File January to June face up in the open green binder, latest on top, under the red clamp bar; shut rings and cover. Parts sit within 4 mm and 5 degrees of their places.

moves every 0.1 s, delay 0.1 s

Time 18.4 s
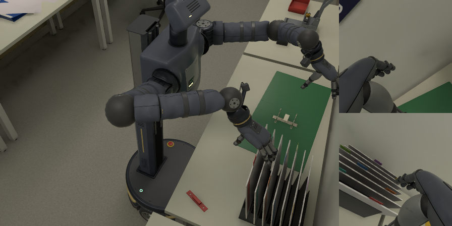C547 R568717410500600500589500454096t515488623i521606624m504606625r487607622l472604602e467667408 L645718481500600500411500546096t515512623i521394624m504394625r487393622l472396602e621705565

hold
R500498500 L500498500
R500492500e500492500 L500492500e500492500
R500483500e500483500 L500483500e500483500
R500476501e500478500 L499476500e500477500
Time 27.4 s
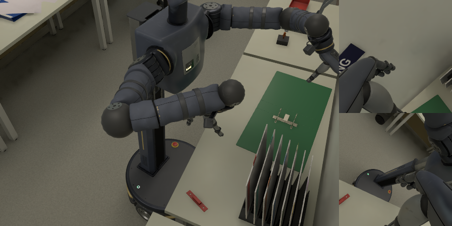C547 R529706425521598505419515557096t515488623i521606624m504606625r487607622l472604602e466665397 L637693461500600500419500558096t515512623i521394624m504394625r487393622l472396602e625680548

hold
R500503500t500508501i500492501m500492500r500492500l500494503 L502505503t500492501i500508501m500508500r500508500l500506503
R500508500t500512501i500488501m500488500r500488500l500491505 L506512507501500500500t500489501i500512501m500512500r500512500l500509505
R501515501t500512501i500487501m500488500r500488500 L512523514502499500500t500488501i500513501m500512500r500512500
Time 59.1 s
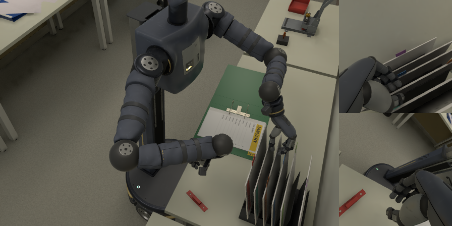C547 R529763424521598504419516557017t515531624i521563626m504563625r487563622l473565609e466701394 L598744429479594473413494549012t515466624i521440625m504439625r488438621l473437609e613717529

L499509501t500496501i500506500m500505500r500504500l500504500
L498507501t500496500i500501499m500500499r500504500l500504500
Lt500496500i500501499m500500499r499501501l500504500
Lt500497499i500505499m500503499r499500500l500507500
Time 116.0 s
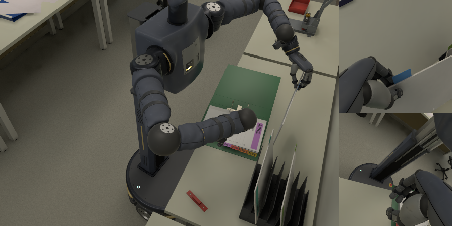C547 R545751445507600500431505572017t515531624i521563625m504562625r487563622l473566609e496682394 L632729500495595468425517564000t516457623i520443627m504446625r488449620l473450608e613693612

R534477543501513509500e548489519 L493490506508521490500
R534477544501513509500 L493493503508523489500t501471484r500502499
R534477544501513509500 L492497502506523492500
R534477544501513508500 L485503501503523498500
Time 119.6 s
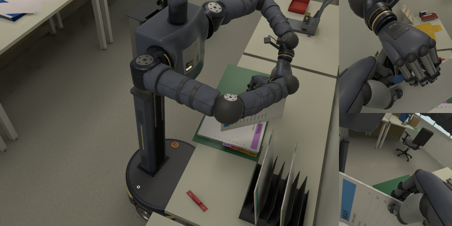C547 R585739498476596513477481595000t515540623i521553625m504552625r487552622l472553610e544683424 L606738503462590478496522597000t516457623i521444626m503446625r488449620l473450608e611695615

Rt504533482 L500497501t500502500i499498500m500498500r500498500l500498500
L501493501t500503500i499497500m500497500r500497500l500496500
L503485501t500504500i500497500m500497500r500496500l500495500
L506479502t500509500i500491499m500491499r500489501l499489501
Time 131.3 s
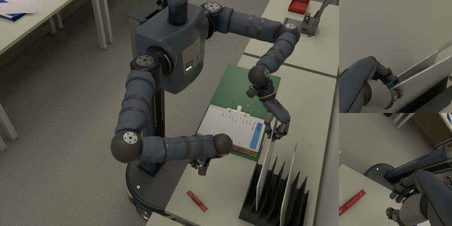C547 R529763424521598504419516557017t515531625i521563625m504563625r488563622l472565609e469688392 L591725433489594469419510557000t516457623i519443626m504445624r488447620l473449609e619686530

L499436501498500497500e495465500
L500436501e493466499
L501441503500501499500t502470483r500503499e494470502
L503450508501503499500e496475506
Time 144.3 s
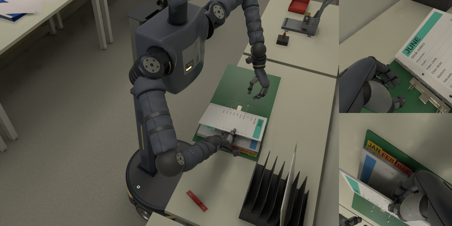C547 R575791490556500583508600495000t514540625i521553625m503554625r487552622l473552608e500724403 L606786547464593490432481571020t515471624i521435625m504436626r487435621l472433609e593690633

R500501500
hold
R499501501
hold
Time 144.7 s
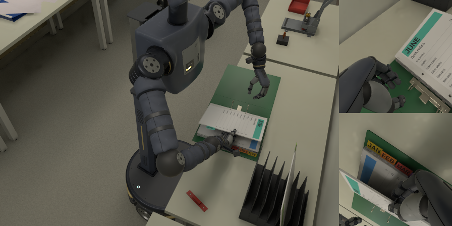C547 R575792490556500583508600495000t514540625i521553625m503554625r487552622l473552608e500724403 L606786547464593490432481571020t515471624i521435625m504436626r487435621l472433609e593690633

hold
hold
R500500499498500501500t498520492i499490496m501496498r501497499
R501501498495500503500t500499500i500499500m500499500r500499500
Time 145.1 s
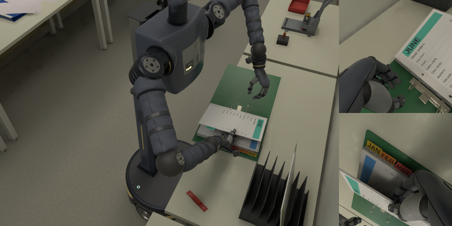C547 R575792490556500583508600495000t514540625i521553625m503554625r487552622l473552608e500724403 L606786547464593490432481571020t515471624i521435625m504436626r487435621l472433609e593690633

R501503498491499507500t500499500i500501500m500501500r500502500l500502500
R501506498486497511500t500498500i500503500m500503500r500503500l500503500
R501508499481496513500t500498499i500504499m500504499r500504500l500505500
R501508499478496515500t500494499i500506500m500506500r500507500l499507500
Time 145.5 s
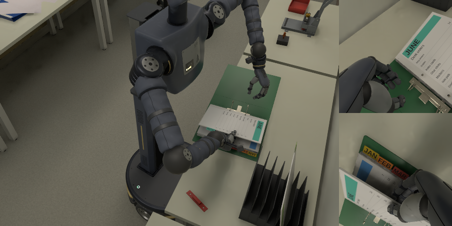C547 R575794489553516583499598482003t514538625i521556625m504556625r487554622l473553608e506720403 L606786547464593490432481571020t515471624i521435625m504436626r487435621l472433609e593690633

R501506499477495515500i500506500l499507501
R500505498477495515500t501497500m500502501l500506501
R499504496478496515500i500500501l500504501
R498502494479496515500i500498500l501503500
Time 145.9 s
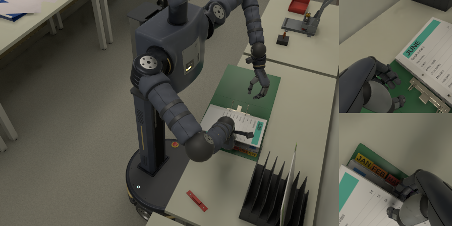C547 R574799488538557573479582447014t515533624i521563625m504561625r487561622l472563609e524711408 L606786547464593490432481571020t515471624i521435625m504436626r487435621l472433609e593690633

R497500490482497512500l500501500
R495497486486498508500i500499500l500499500
R492490484492499504500e504483500
R489483481496500502500e495478491
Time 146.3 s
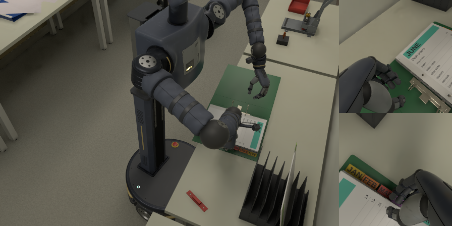C547 R572799482525577558470563429013t515533624i521561625m504561626r487562622l473564609e535704415 L606786548464593490432481571020t515471624i521435625m504436626r487435621l472433609e593690633

R483479472498503501500
R475478464500504501500
R468481456501506500500e447489463
R464485451500507500500e434496462
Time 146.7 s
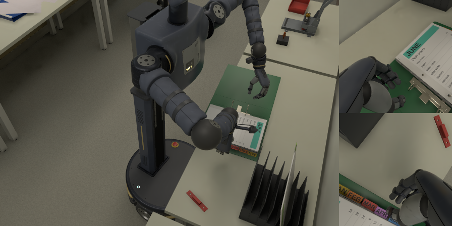C547 R564790469527579555466561429013t515533624i521561626m504561626r487562622l473563609e528694407 L606786548464593490432481571020t515471624i521435625m504436626r487435621l472433609e594689633

R462487449500508500500e425500467
R462487448500508500500e421497475
R462487449500509500500e417496483
R463486449500510500500e417494492
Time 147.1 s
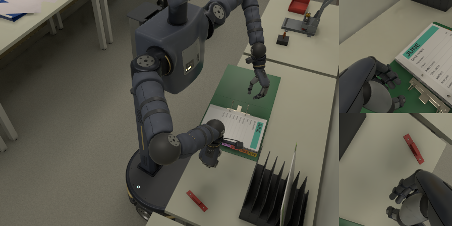C547 R550785450532579552459562433013t515533624i521561626m504561626r487562622l473563609e496693394 L605786547464593490432481571020t515471624i521435625m504436626r487435621l472433609e593690633

R463487449500511500500e417496501
R462487448499511500500e421498510
R462488450499511500500
R466488455500510500500
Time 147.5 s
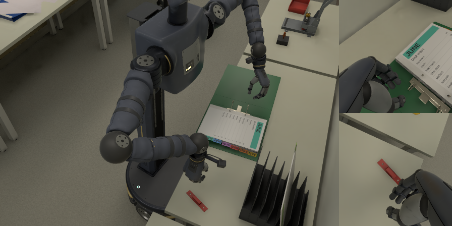C547 R532779425541579546448562441013t515533624i521561626m504561626r487562622l473563609e461691394 L606786547464593490432481571020t515471624i521435625m504436626r487435621l472433609e593690633

R475491466500508500500
R484494478500505501500
R493498489
hold
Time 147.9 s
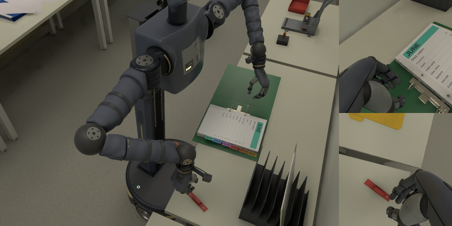C547 R522775412545579542442562447013t515533624i521561626m504561626r487562622l473563609e442691401 L605786547464593490432481571020t515471624i521435625m504436626r487435621l472433609e593690633

hold
hold
B500500499
B496500492
B489500477
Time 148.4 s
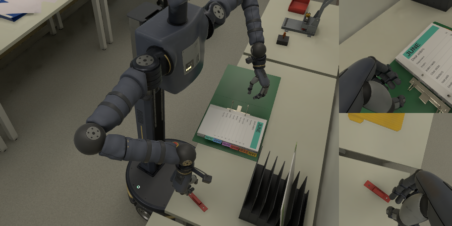C547 R522775412545579542442561446013t515533624i521561626m504561626r487562622l473563609e441691401 L606786547464593490432481571020t515471624i521435625m504436626r487435621l472433609e593690633

R498499500 B481501460
R496499501500501499500 B475501446
R496499501 L497499500 B471502437
B468502432
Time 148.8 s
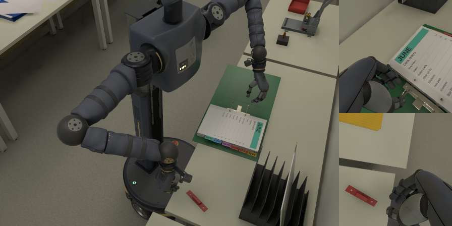C547 R504775414549579536436561453013t515533624i521561626m504561626r487562622l473563609e422691413 L601786540463593494440481578020t515471624i521435625m504436626r487435621l472433609e598690627

L501500499500501500500 B467502431
L501500500 B469502435
B473502441
B478501453
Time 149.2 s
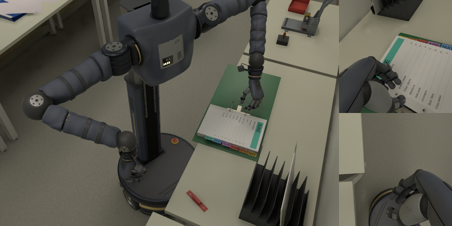C547 R469775425556579525429562467013t515533624i521561626m504561626r487562622l473563609e389691440 L591786528463593502458481589020t515471624i521435625m504436626r487435621l472433609e605690613

B484501469
L502501500 B492500485
R503500499 L502501501500499500500
hold
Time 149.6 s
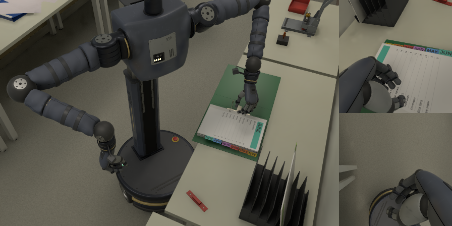C547 R453775433559579519426562475013t515533624i521561626m504561626r487562622l473563609e375691456 L584786523463593506467481593020t515471624i521435625m504436626r487435621l472433609e608690606

hold
hold
hold
hold
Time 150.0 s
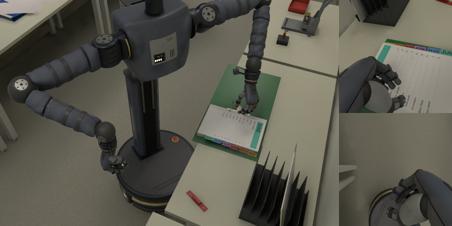C547 R454775432558579520425562475013t515533624i521561626m504561626r487562622l473563609e375691455 L585786523463593506466481592020t515471624i521435625m504436626r487435621l472433609e608690607

hold
L497500493500502500500t500502500i500499500m500498500r500498500l500498500
L492501485499504499500t500504500i500497500m500497500r500497500l500497500
L485501473499508498500m500497500r500497500
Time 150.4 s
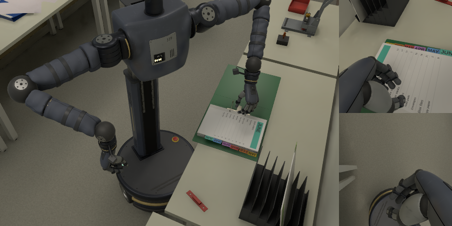C547 R454775432558579519425562475013t515533624i521561626m504561626r487562622l473563609e375691455 L584786522463593506467481593021t515471624i521435625m504435625r487435621l472432609e608690606

L479502462499512497500
L474502451498515496500
L471502444497517495500
L469502441497518495500
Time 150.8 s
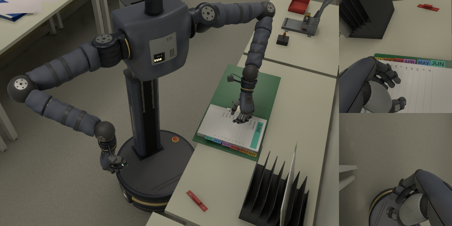C547 R454775433559579519425562475013t515533624i521561626m504561626r487562622l473563609e375691455 L576787507468594510482484597027t515474624i521432625m504432626r487432621l472430609e613701593

L469502442496518496500e505528437
L469502442496518496500
L469502442496518496500
L468503443496517497500
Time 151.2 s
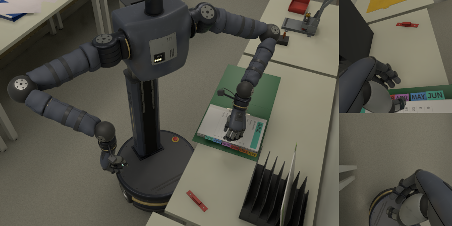C547 R454775432558579519425562475013t515533624i521561626m504561626r487562622l473563609e375691455 L563788482477597512508489599028t515475624i521432625m504432626r487432621l472430609e615714567

L469503443495517497500
L469503443495518497500
L469503443495518497500
L469504443494517498500e472503442
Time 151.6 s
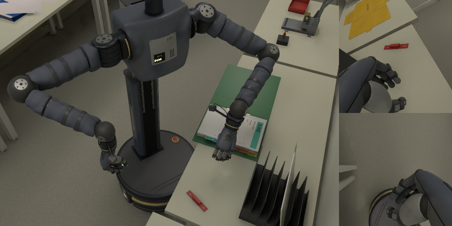C547 R454775432558579519425562475013t515533624i521561626m504561626r487562622l473563609e375691455 L549790458485598512534494594028t515475624i521432625m504432626r487432621l472430609e608721539

L470505443494517498500
L471505445494518498500
L472505448494519498500
L477507456494518499500
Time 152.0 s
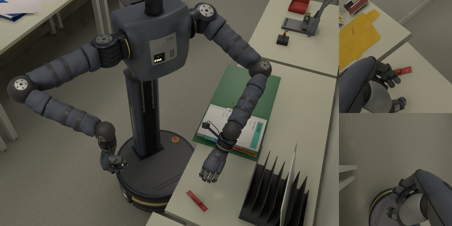C547 R454775432558579519425562475013t515533624i521561626m504561626r487562622l473563609e375691455 L536792433490599508557499582028t515475624i521432625m504432626r487432621l472430609e594722515

L482506465494516500500
L489505478495513500500
L494504488496509499500
hold
